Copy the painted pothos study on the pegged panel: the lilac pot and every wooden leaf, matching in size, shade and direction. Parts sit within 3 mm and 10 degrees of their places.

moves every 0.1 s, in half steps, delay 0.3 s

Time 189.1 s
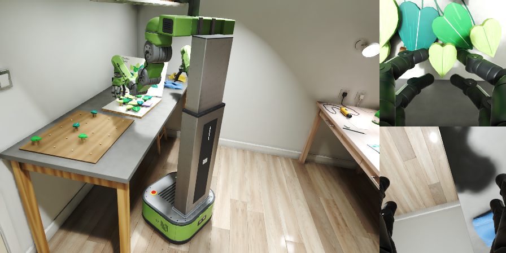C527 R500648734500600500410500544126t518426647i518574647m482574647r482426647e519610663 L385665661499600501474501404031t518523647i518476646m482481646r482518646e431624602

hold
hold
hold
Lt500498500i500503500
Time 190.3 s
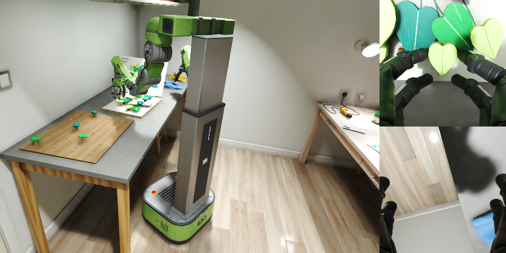C527 R500648734500600500410500544126t518426647i518574647m482574647r482426647e519610663 L385666661499600501474501404037t518527647i518473647m482478646r482521646e431624602

L493478460t500502500m500495500
L486482429r500503500
L481490401500498500500r500502500
L479496389
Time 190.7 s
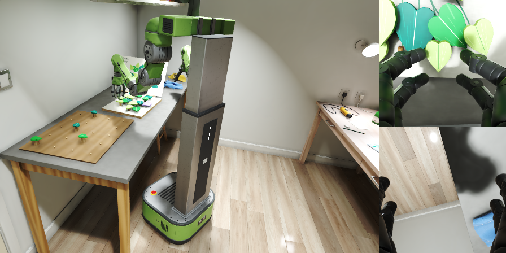C527 R500648734500600500410500544126t518426647i518574647m482574647r482426647e519610663 L384662657499600501473501404042t518529647i518471647m482472647r482528647e431624600

L480500386
L480502386
L479500384497498499500
L480500386
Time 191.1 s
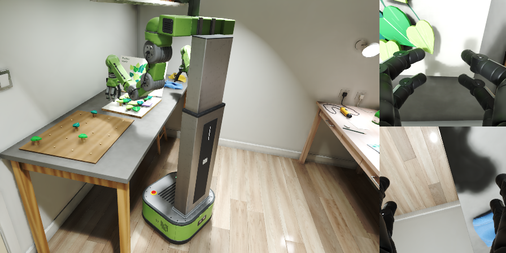C527 R500648733500600500410500544126t518426647i518574647m482574647r482426647e519610663 L380660635499600502474502403043t518530647i518470647m482470646r482530647e434627587

L479500384
L482500386
L484500385497498499500
L484502385
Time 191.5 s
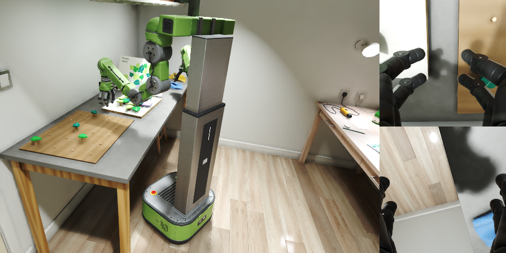C527 R500648734500600500410500544126t518426647i518574647m482574647r482426647e519610663 L376660611499600502475502403043t518530647i518470647m482470646r482530647e438627575

L484502385
L486500384
L487500384
L489500383
